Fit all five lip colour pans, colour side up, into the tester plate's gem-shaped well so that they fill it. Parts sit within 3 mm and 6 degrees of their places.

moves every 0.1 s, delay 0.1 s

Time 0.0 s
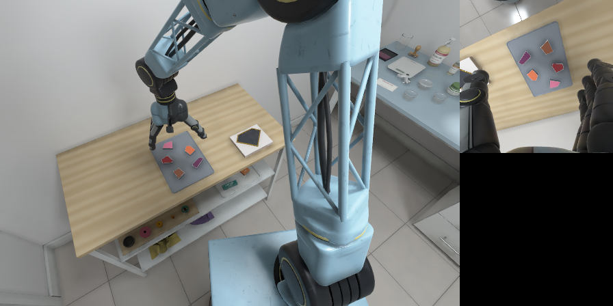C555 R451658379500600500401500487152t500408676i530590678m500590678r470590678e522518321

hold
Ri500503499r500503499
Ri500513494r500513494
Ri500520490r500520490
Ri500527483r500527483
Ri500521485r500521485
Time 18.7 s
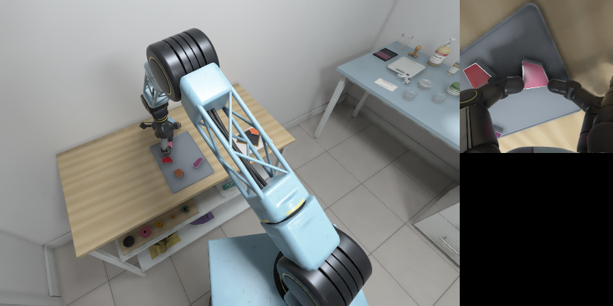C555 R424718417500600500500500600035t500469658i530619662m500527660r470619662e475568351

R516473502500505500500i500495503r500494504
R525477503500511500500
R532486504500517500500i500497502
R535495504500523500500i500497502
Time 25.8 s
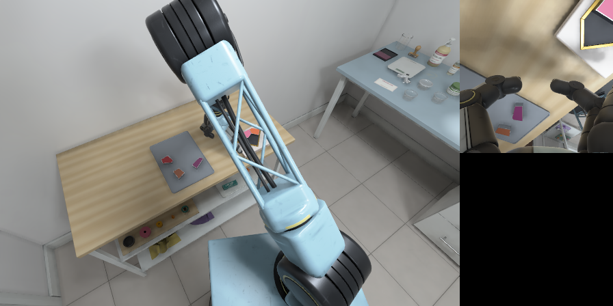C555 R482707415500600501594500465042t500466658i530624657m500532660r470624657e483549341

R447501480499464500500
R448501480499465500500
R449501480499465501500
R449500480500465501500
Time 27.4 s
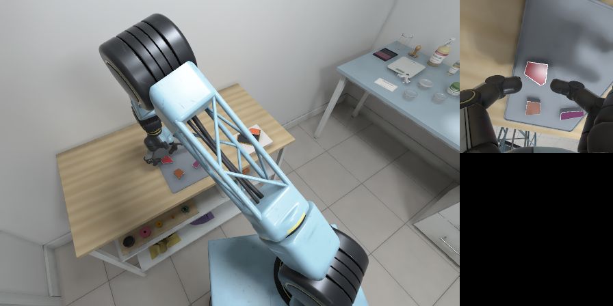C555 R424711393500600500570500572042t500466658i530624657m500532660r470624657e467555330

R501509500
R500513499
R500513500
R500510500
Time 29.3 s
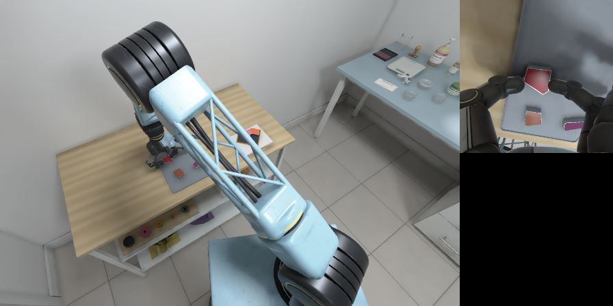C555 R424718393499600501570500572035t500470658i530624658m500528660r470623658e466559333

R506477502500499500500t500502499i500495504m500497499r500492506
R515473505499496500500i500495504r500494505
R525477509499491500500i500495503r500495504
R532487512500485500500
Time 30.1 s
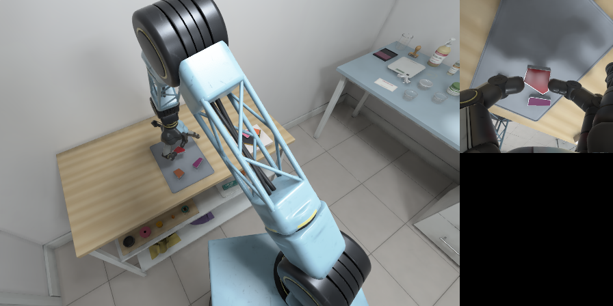C555 R442706400499600500542500591035t500470658i530612667m500528660r470611667e481548338

R540500514500467500500
R541500514500467500500i500499501
R540499513499466500500
R541499514499466500500
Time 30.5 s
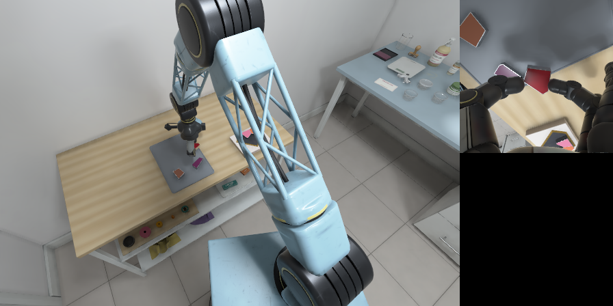C555 R459706406500600500493500600035t500470658i530612667m500528660r470611667e497545346

R541500514500467500500
R540500514500467500500
R540500514499466500500
R540500514499466500500
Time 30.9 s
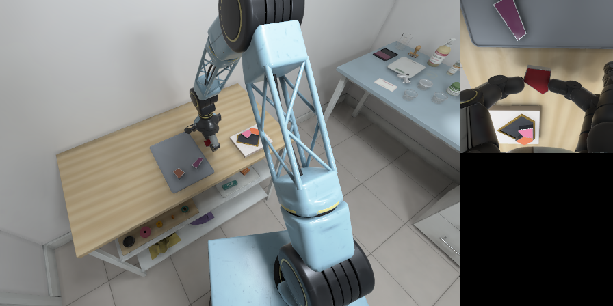C555 R474706411500600500450500587035t500470658i530611668m500528660r470611667e513544354

R540500514500467501500
R539500513500468501500
R538500513500471500500
R536500513500476500500
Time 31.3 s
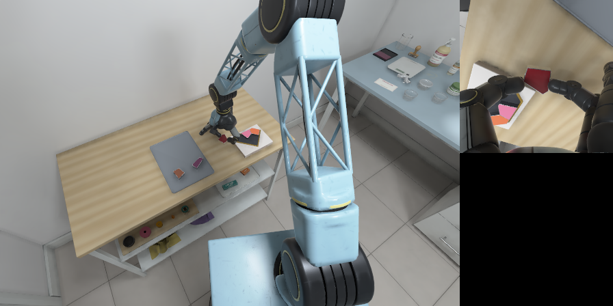C555 R493706418500600500411500546035t500470658i530611668m500528660r470611668e532545359

R534500512500482500500
R534502512500487500500
R528504510500493500500
R518506507500497500500
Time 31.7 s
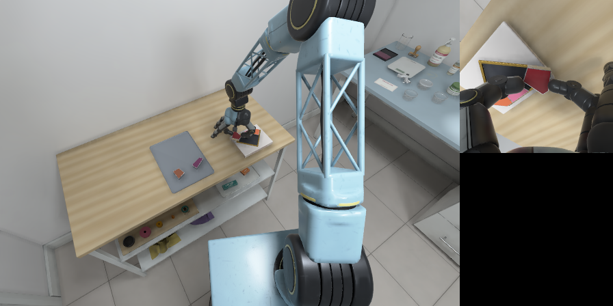C555 R508707423500600500402500518035t500470658i530611668m500528660r470611667e545547362

R509506503
hold
hold
hold
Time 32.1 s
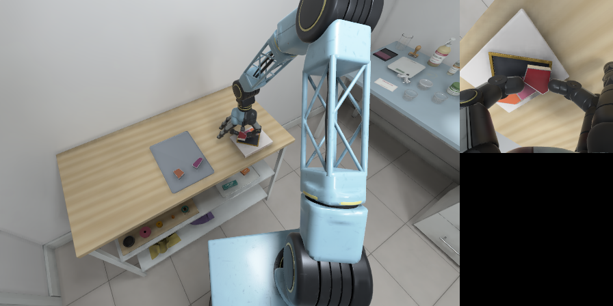C555 R514709425500600499401500515035t500470658i530611668m500528660r470611668e549549363

R500502500
R500505499
R500507499
R500508500
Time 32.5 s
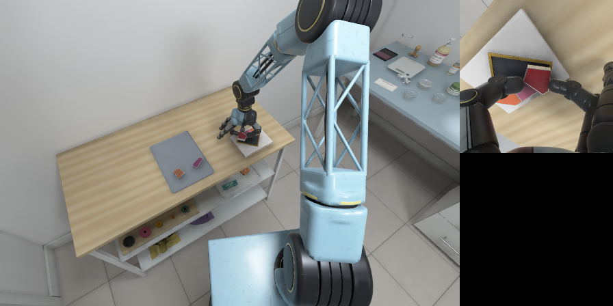C555 R514710425500600499401500515035t500470658i530611668m500528660r470611668e548549364

R500505500
hold
hold
hold
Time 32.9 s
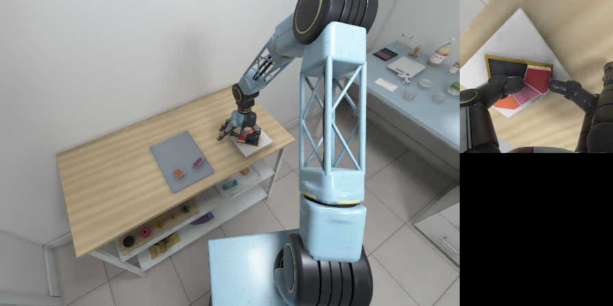C555 R514712425500600500401500515035t500470658i530611668m500528660r470611668e548551365

hold
hold
R501500501
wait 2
R500501500
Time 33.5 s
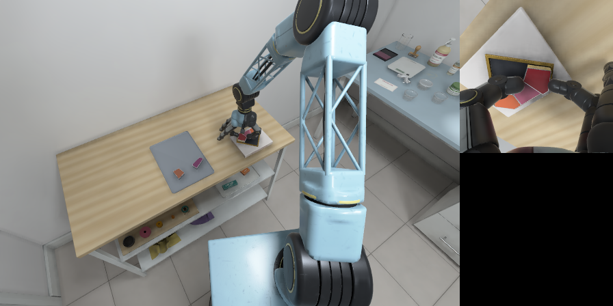C555 R514712425500600500401500515035t500470658i530611668m500528660r470611668e548551365

R500503500
hold
R499501500
Ri500501499m500496498r500499500
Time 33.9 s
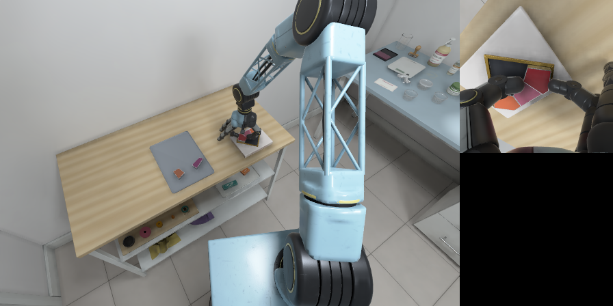C555 R514713425500600500401500515035t500470658i530611668m500528660r470611668e548551365

hold
hold
Ri500499500
hold
hold
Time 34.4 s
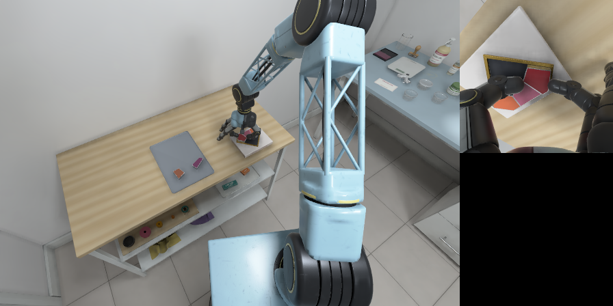C555 R514713425500600500401500515035t500469658i530610668m500528660r470610668e548551365

Rt500501500m500498499
Rt500501500i500501500m500499500
Rt500499500m500501500
hold
Rt500498500m500502500
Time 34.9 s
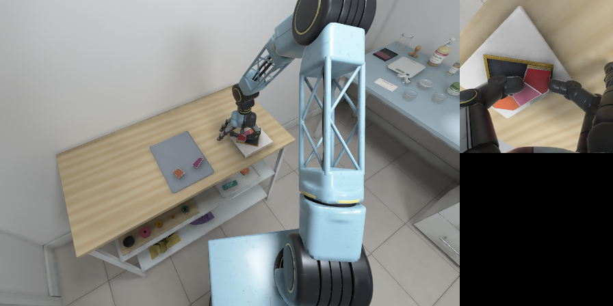C555 R514713425500600500401500515035t500469658i530611667m500528660r470610668e548551365

Rt500497500i500505496m500503500r500506496
Rt500498500i500509493r500510493
Ri500510492r500510493
Ri500508494r500508494
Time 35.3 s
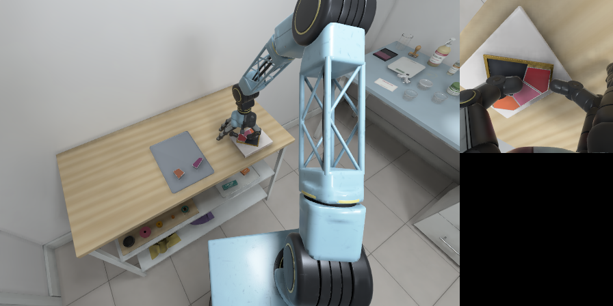C555 R514713425500600500401500515040t500467658i530615664m500531660r470615664e548551365

Ri500505496r500505496
Ri500503498r500503497
hold
hold
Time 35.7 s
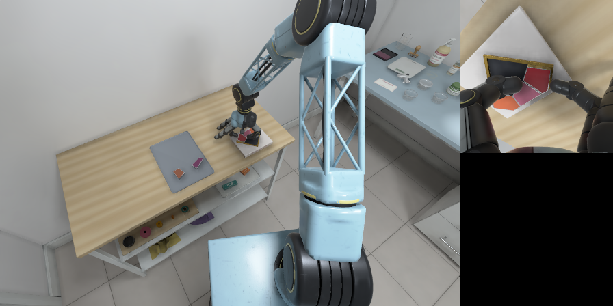C555 R514713425500600500401500515041t500467658i530623658m500531660r470623658e548551365

hold
R499495499
R498486498
R489482492
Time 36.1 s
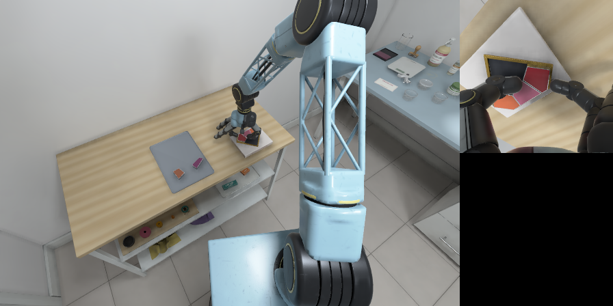C555 R513712425500600499401500515041t500467658i530624657m500531660r470624657e548551365

R476485484500501500500
R463492477500504500500t500497500m500503500
R457497473500506500500
R456500470500508500500
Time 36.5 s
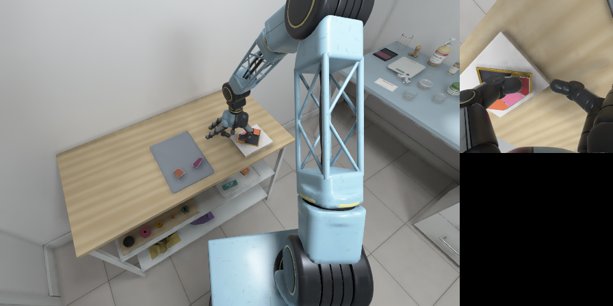C555 R502706418500600500402500519044t500465658i530624657m500532660r470624657e542545360

R456501470500509500500
R455501470500509500500
R455501471500509500500
R455501470500509500500
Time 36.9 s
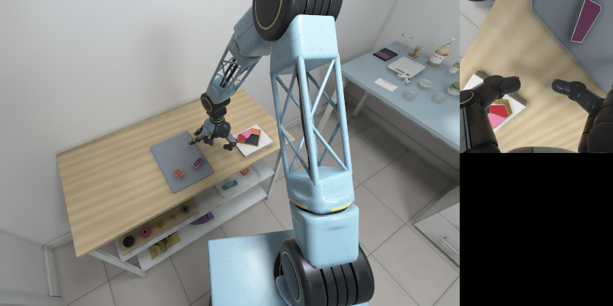C555 R482707405500600500405500532047t500464658i530624657m500534660r470624657e526542355

R456500470500509500500e467498488
R455500471500509500500
R455501471500509500500
R455501470500509500500
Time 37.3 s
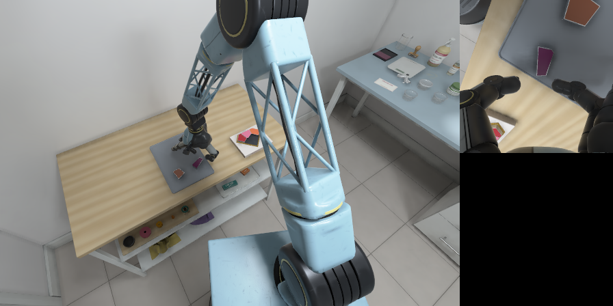C555 R463707392500600500411500545047t500464658i530624657m500534660r470624657e511541350

R456500470500508500500
R459501473500506500500
R463504476500504500500
R472507482500502500500
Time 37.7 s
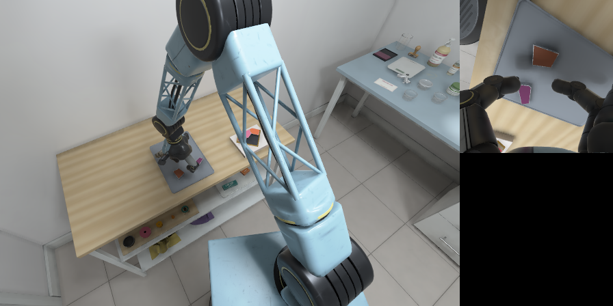C555 R445708379500600500416500555047t500464658i530624657m500534660r470624657e497542342

R484509489
R494508495
R499504499
hold
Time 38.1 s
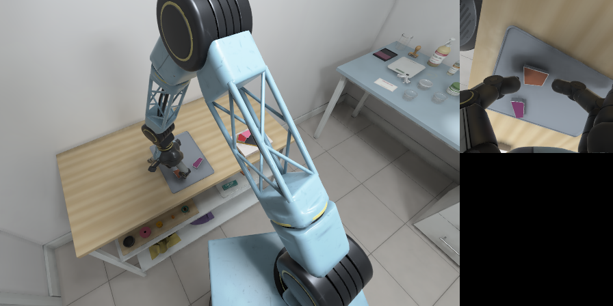C555 R438711375501600500417500556047t500464658i530624657m500534660r470624657e489544340

hold
R500500500
R500501500
R500504500
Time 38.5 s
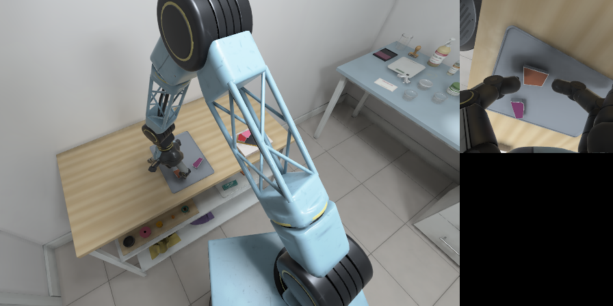C555 R438711375500600500417500556047t500464658i530624657m500534660r470624657e489544340

R500509500
R499513500
R499514500500500501500
R500511500
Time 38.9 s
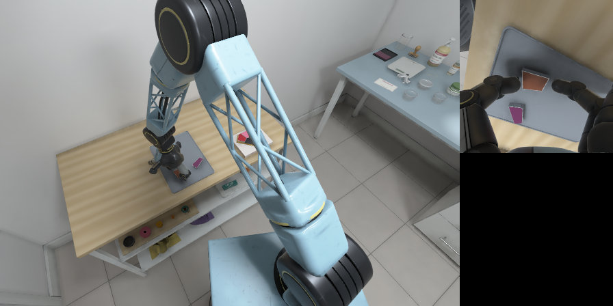C555 R438716375500600500417500556047t500464658i530624657m500534660r470624657e488547342

R501507500
hold
R500501500
hold
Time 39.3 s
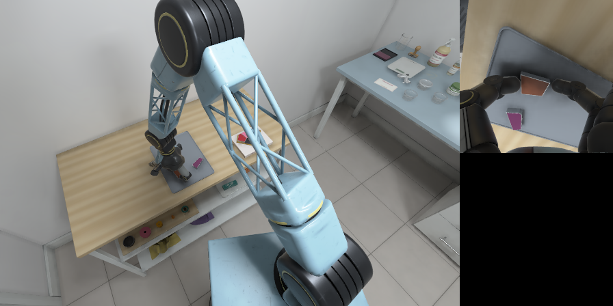C555 R438718375499600500417499556047t500464658i530624657m500534660r470624657e486549343

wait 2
Rt500502500m500496500
Rt500504500m500495500
Rm500495500
Rt500503500m500495500
Rt500501500m500499500
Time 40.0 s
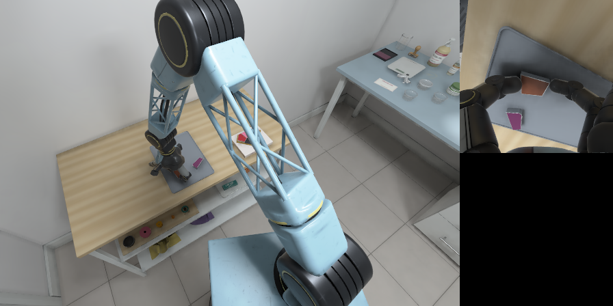C555 R438718375499600500417499556040t500466658i530624657m500530660r470624657e486549343

Rt500503499i500498502m500497499r500498502
R500495500i500495504r500495504
R500485500i500495505r500494505
R507476503i500495504r500493505
R519471510i500494505r500494504
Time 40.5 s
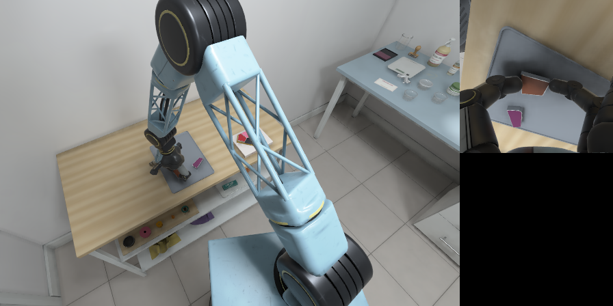C555 R438716375499600500417499556039t500467658i530620661m500529661r470620660e488547342

R531477517499498500500r500495504
R542488523499495500500
R547497526499494500500i500499500r500497503
R549499526500493500500
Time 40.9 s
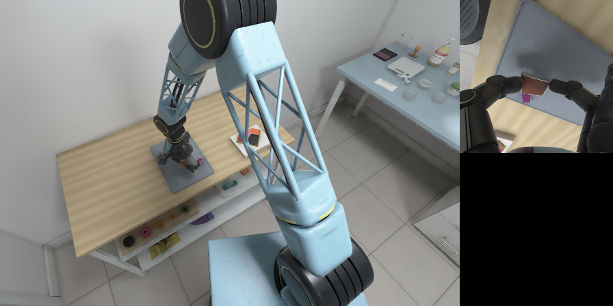C555 R450706382499600500415499553039t500467658i530615665m500529661r470614665e500540343

R548500526500493499500i500499500m500496498r500497502
R548500526500493499500i500497502
R548500526500493500500
R549500526500493500500
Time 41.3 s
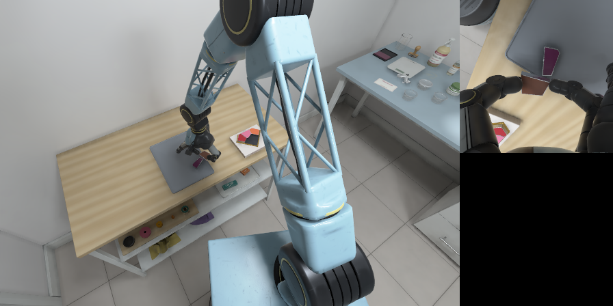C555 R471706393500600500410500543039t500467658i530613666m500529660r470611668e515540349

R548500526500492500500
R547500527500492499500
R548500527500493499500
R548500526500493500500
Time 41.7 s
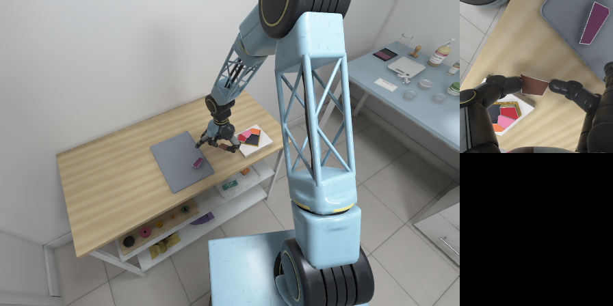C555 R492706405500600500405500532039t500467658i530611668m500529660r470610668e531541355

R549500526500493500500
R549499526501494500500
R545500524500495500500
R540502522500497500500
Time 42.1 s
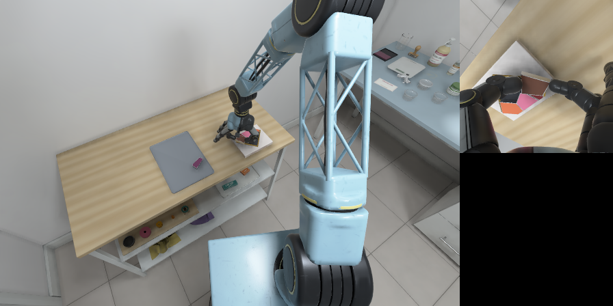C555 R513706416500600500402500522039t500467658i530611668m500529660r470610668e546543358

R531504517
R519507510
R508506504
R503503502
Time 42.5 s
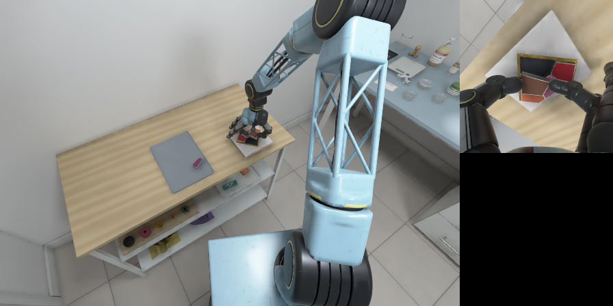C555 R526708424499600500402500519039t500467658i530611668m500529660r470610668e556547361

hold
hold
hold
R500503499501499500500
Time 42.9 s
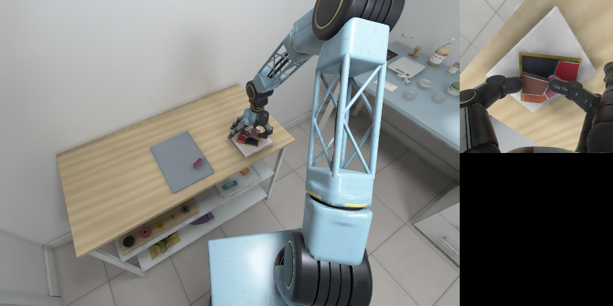C555 R527709424500600500402500520039t500467658i530611668m500529660r470610668e556547361

R501506498
R501509499
R500509499
hold
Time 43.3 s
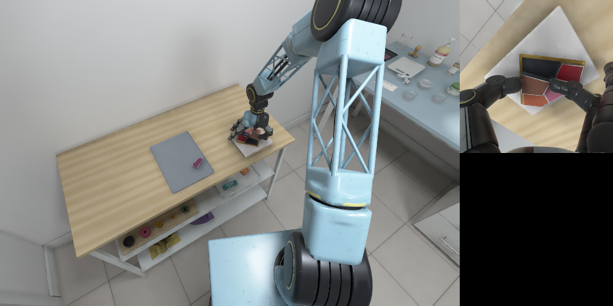C555 R527712424500600501402500519039t500467658i530611668m500529660r470610668e556548362

hold
R500500500
hold
hold
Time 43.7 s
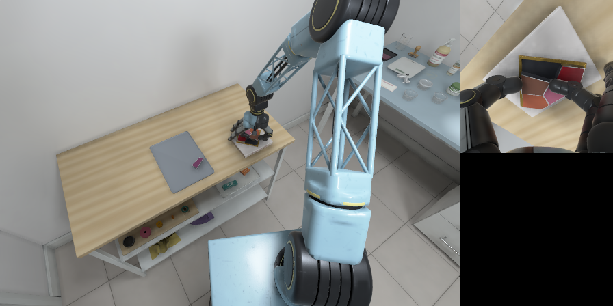C555 R527713424500600501402500519039t500467658i530611668m500529660r470610668e555549363

hold
hold
R499500501
R499501501
hold
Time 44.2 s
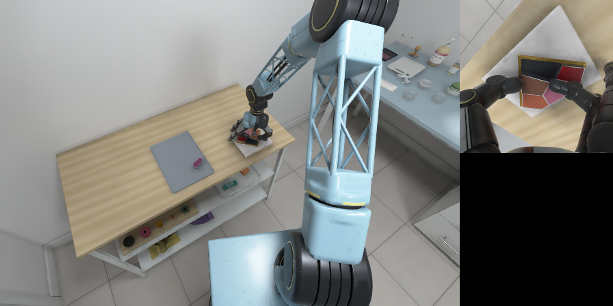C555 R527713424500600501402500519039t500467658i530611668m500529660r470610668e555549363

R500501500
R501500500
hold
hold
R500500500
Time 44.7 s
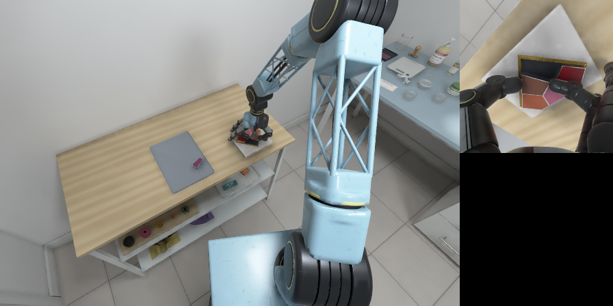C555 R527713424500600501402500519039t500467658i530611668m500529660r470610668e555549363

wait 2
Rt500502499m500498499
Rt500501500m500499500
Rt500499500m500501500
hold
Rt500498500m500502500
